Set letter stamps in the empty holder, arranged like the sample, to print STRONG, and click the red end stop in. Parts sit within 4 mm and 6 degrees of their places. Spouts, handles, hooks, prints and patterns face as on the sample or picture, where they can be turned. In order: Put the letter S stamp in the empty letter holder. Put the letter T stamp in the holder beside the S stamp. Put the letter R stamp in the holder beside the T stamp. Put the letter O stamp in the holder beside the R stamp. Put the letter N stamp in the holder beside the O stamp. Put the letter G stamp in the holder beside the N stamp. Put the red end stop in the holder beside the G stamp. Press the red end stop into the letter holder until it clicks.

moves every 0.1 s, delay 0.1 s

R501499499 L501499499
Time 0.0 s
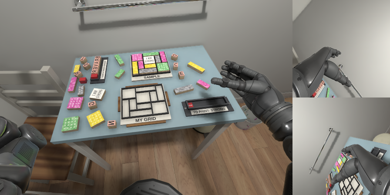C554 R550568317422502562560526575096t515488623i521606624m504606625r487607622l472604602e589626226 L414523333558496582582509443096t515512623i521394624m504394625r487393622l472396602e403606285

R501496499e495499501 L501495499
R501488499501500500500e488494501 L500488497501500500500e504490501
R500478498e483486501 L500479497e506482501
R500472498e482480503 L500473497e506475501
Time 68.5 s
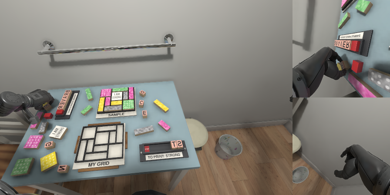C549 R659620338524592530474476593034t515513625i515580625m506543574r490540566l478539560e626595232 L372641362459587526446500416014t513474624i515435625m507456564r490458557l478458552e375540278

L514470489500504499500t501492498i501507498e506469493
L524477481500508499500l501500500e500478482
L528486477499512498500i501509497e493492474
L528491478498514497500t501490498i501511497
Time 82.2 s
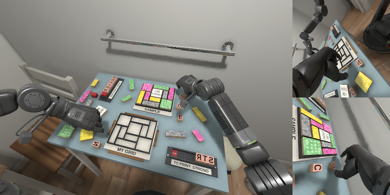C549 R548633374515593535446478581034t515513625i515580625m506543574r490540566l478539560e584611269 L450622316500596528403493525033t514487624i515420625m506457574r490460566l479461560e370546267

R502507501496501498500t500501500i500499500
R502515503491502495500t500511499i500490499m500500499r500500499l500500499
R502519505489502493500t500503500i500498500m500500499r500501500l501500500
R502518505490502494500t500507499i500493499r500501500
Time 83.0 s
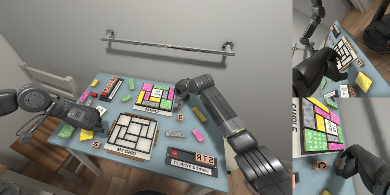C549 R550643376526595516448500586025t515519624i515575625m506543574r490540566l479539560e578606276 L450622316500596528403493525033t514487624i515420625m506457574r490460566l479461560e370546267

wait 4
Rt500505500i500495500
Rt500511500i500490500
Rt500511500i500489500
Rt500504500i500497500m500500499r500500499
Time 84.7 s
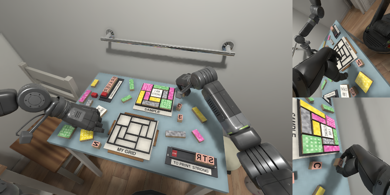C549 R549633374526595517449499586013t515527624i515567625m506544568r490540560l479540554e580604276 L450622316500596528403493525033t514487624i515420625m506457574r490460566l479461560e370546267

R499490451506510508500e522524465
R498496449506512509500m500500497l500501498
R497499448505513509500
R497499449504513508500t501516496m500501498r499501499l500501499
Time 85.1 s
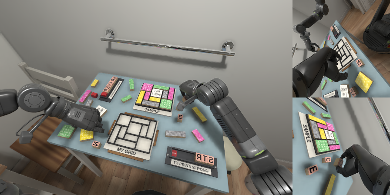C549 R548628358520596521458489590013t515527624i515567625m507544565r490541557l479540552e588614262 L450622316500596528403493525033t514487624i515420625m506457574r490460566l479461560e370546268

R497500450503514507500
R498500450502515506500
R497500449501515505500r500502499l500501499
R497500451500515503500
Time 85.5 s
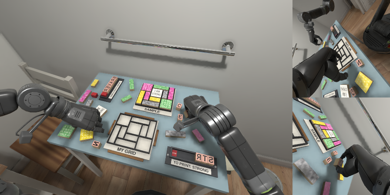C549 R546628335514596524480479596013t515527624i515567625m507545563r490541557l478541551e588624246 L450622316500596528403493525033t514487624i515420625m506457574r490460566l479461560e370546268

R496501451498515500500
R496502452497515498500
R495503451497516497500
R496506456497516495500
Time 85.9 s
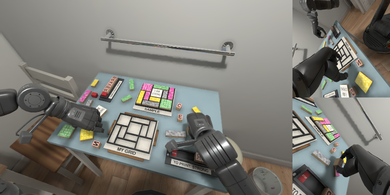C549 R545628314517597520501480598013t515527624i515567625m507545563r490543556l478542550e583630235 L450622317500596528403493525033t514487624i515420625m506457574r490460566l479461560e370546268

R496509462497516492500e475510484
R497511473497514491500
R497512484497511492500
R499509493497508495500
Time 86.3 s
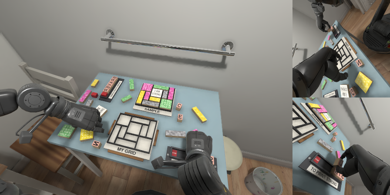C549 R543631299529595512521481596013t515527624i515567625m507545563r490543556l478542550e575634228 L450622317500596528403493525033t514487624i515420625m506457574r490460566l479461560e370546268

R500505498
R501501500499501499500
hold
hold
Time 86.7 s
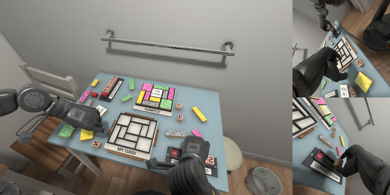C549 R543633296534594508527483595013t515527624i515567625m507545563r490543556l478542550e572634228 L450622316500596528403493525033t514487624i515420625m506457574r490460566l479461560e371546268

R500507501500499499500
R500513502500499498500
R501514501500499498500
R502510500
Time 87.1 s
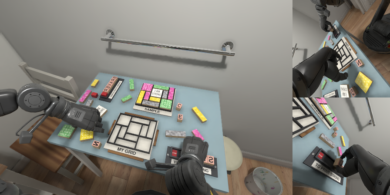C549 R543636297536593508526482595013t515527624i515567625m507545563r490543556l478542550e573634227 L450622316500596528403493525033t514487624i515420625m506457574r490460566l479461560e371546268

R502507500
R501504500
R500503500499500501500
R500502499497500501500
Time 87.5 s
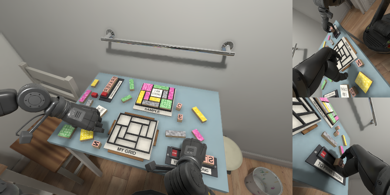C549 R543639297536593508525482595013t515527624i515567625m507545563r490543556l478542550e574634224 L450622317500596528403493525033t514487624i515420625m506457574r490460566l479461560e370546268

R501502501492500502500
R502503503488500503500
R503503504489500503500
R503503503492500502500
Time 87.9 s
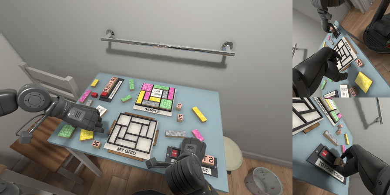C549 R543640297534594499525492596013t515528624i515568625m507545563r490543556l478542550e571635227 L450622316500596528403493525033t514487624i515420625m506457574r490460566l479461560e370546268

R504502501
R504501500
R504501500
R502500500
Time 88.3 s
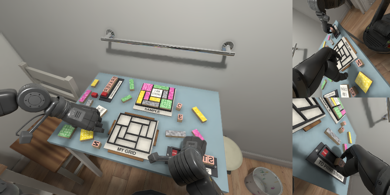C549 R544641297532594492525499597013t515528624i515568625m507545563r490543556l478542550e571635228 L450622316500596528403493525033t514487624i515420625m506457574r490460566l479461560e371546268

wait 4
R501500501
hold
R501500501
R501500501
hold
hold
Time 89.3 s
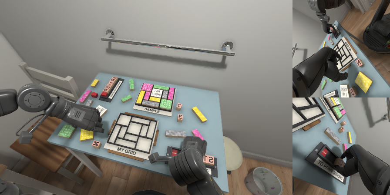C549 R545642297532594493525499597013t515528624i515567625m507545563r490543556l478542550e571634228 L450622317500596528403493525033t514487624i515420625m506457574r490460566l479461560e370546268

R501501501t500508498i501491498
Rt500501500i500500501
Rt500499500i500501500
Rt500499500i500502500
Rt500498500i500502500
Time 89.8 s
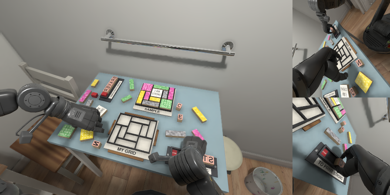C549 R545642297532594493525499597016t514526624i515569625m507545563r490543556l478542550e571635228 L450622317500596528403493525033t514487624i515420625m506457574r490460566l479461560e371546268

Rt500498500i500503500
R501499500t501490500i500509500m500499504r500498504l500499503
R501497500t500488500i500510500m500498507
R501492500t500490500i500507500m500498508r500498507l501498506
R502486501m500500506r500500504l501499503
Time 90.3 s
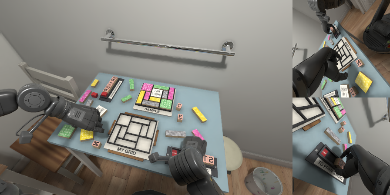C549 R545642297532594492525499597027t515518624i515577625m507543566r490541559l478541553e571635228 L450622316500596528403493525033t514487624i515420625m506457574r490460566l479461560e370546268

R504477504m500501505r500500504e484501509
R508469508500500501500r500500502l501499503e469502507
R515465513503498503500r500500502e477500510
R523464518507496505500r500500502
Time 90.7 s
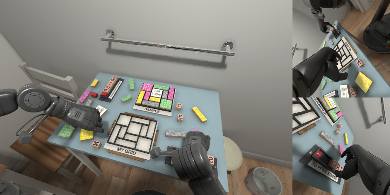C549 R546633299532595493525499597033t514513624i515580625m507543573r490541564l479540556e564635231 L450622317500596528403493525033t514487624i515420625m506457574r490460566l479461560e370546268

R529466523511495507500l500500502
R531469526513494509500r500499501 L502500499
R532472527513494508500e527493511 L500503495
R532473528511494506500e545487515 L497507490
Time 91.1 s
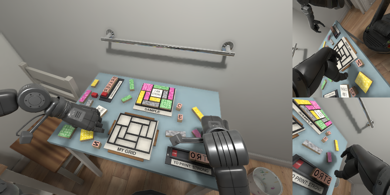C549 R556619308522597507519488597034t514513624i515580625m507544574r490541566l479539559e566633237 L450622316500596528403493525033t514487624i515420625m506457574r490460566l479461560e370546268

R532474528509494505500e548483516 L496512487
R532474528508495504500e535484514 L497515485500500501500
R529477525508495504500 L497518486501500501500
R523481521508495504500 L497520490502500500500
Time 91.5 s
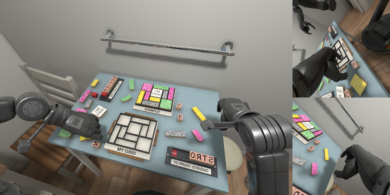C549 R569608320514597522513476596034t514513624i515580625m507544574r490540566l479539560e583628243 L448626311500596528403493525033t514487624i515420625m506457574r490460566l479461560e370543266

R517487514507496504500 L498518493503500499500
R512491509506497504500 L500514496503500499500
R507496504 L501507498
L501502500501500500500
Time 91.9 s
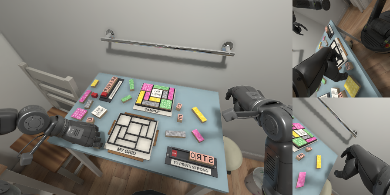C549 R576602327507595532508468594034t514513624i515580625m507544574r490540566l479539560e587626244 L447634308501595531403492525033t514487624i515420625m506457574r490460566l479461560e370543267

hold
L501499500
hold
hold
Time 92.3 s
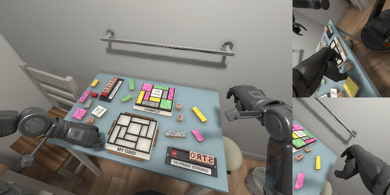C549 R576602327506594533508467594034t514513624i515580625m507544574r490540566l479539560e587626243 L447635308501595532403492525033t514487624i515420625m506457574r490460566l479461560e370544267

hold
hold
L501506502499501499500i500501500
L501513503499501497500t501494500i500505500m500500499l500500499
L500516504499501496500t501498500i500502500m501500500l500499500
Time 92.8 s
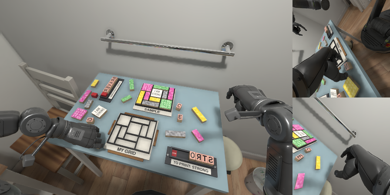C549 R576602327506594533508467594034t514513624i515580625m507544574r490540566l479539560e587626243 L447636309502595531404494526033t514487624i515420625m506457574r490460566l479461560e370544267

L500515504499502496500t501497500i500503500m501500500l500499500
L501512502499502497500t501491499i501509499m500500498r500499498l500500499
L501508501499501498500t500498500i500502500m499500500r500499500l500501500
Lt500492499i500508499m499500499r500500499l500500499
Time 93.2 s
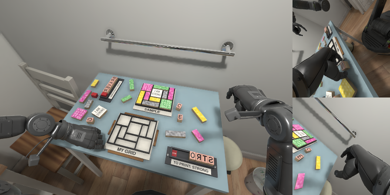C549 R576602327506594533508467594034t514513624i515580625m507544574r490540566l479539560e587626243 L447642310508595530404499528023t516480624i516427625m507456573r490460565l479461559e370550269

Lt499504500i499496500m500500501r500500501l500500501
Lm500500501
hold
Lt500498500i500502500
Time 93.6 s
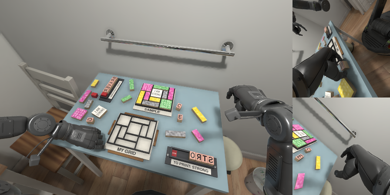C549 R576602327506594533508467594034t514513624i515580625m507544574r490540566l479539560e587626243 L447643310508595530404500528025t515481624i515425625m506457574r490460566l479461560e370551269

Lt500491500i500509500
Lt500489500i500511500
Lt500498500i500501500
Lt501494499i501505499m500500499r500500499l500500499
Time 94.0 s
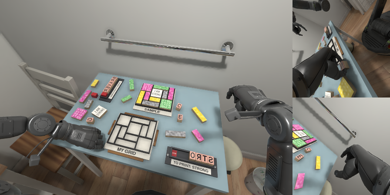C549 R576602327506594533508467594034t514513624i515580625m507544574r490540566l479539560e587626243 L447643310508595530404500528015t515474624i515432625m506457574r490460566l479461560e370551269

Lt501488497i502511497m500500497r500500497l501500497
L501499500t501483496i502516496
L501493500m500500497r500500497
L501485500t501484496i501515496m500500497r500500497l501500497
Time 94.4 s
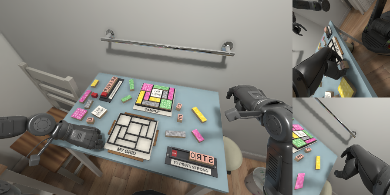C549 R576602327506594533508467594034t514513624i515580625m507544574r490540566l479539560e587626243 L447643310508595529404500528013t515473624i516433625m506457571r490460563l479461557e370550269

L504475499i502515496m500500497
L508470499500501500500m500500497r500500497
L520473498500504501500m500500497r500500497l500500498
L531480497500509502500
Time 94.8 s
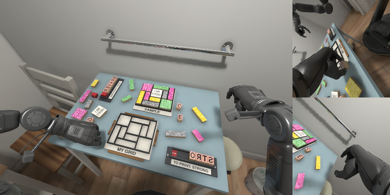C549 R576602327506594533508467594034t514513624i515580625m507544574r490540566l479539560e587626243 L449633310508595529404499529013t515472624i516433625m506457568r491460560l480461554e370545267

L537488496500514503500t502485496m500500497r499499497l500499498
L539492496500517503500
L540496496500518503500
L540498496500519503500m500499498r500499499l500499499
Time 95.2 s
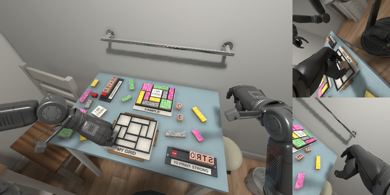C549 R576602327506594533508467594034t514513624i515580625m507544574r490540566l479539560e587626243 L464628308510596528412496547013t515472624i516433625m506456565r490459557l479460552e372559274

L540499495500519503500
L540499495500519503500
L540499495500520503500r500498499l500499499
L540499495501520502500
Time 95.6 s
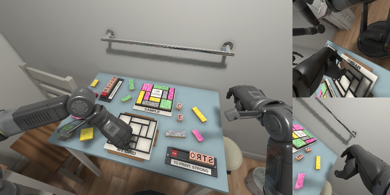C549 R576602327506594533508467594034t514513624i515580625m507544574r490540566l479539560e587626243 L480628306514596525428492569013t515472624i516433625m506455563r490458556l478459551e384583288

L541499494501520502500
L540499494502519501500
L540499494502519501500
L539499495502519501500
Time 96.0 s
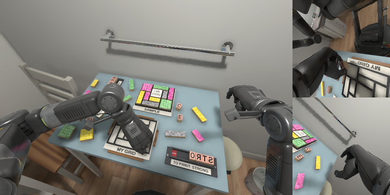C549 R576602327506594533508467594034t514513624i515580625m507544574r490540566l479539560e586626243 L497628303518596522451489586013t515472624i516433625m506455563r490457556l478458551e404595302

L539499495502520501500
L539499495503520500500
L539499494503519500500
L539500494503519499500
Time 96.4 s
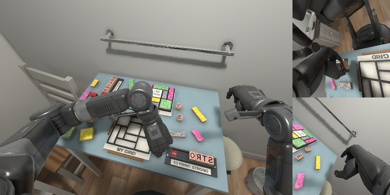C549 R576602327506594533508467594034t514513624i515580625m507544574r490540566l479539560e586626243 L513628301523595520477486596013t515472624i516433625m506455563r490457556l478458551e425599311

L538501495502519499500
L538503495502520499500
L535505496502520498500
L531507496501519498500
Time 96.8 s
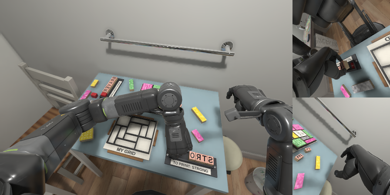C549 R576602327506594533508467594034t514513624i515580625m507544574r490540566l479539560e586626243 L529629299528595515505483598013t515472624i516433625m506455563r490457556l478458551e445598315

L521509497500516498500
L511508498500512498500
L503505499500507498500
hold
